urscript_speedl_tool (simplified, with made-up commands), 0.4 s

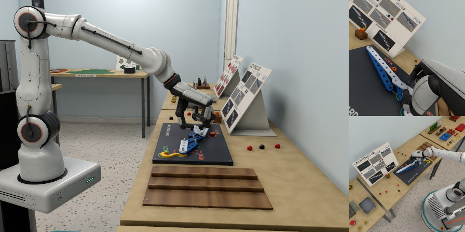R 85 324 1113, 6 100 0, 100 -6 8, 6, tips 25 48 154, 25 85 157, 9 64 89, -14 61 79, -31 60 72. Base. Camera 372, 0 24 97, 100 -1 0

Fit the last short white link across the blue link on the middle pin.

speedl(in_tool([0.003, -0.008, 0.007, -0.28, 0.09, -0.05]), a=5)
rq_move(255)
set_thumb([0.000, 0.000, 0.000])
set_index([0.000, 0.000, 0.000])
set_middle([0.000, 0.000, 0.000])
set_ring([0.000, 0.000, 0.000])
set_little([0.000, 0.000, 0.000])
set_base([0.000, 0.000, 0.000])
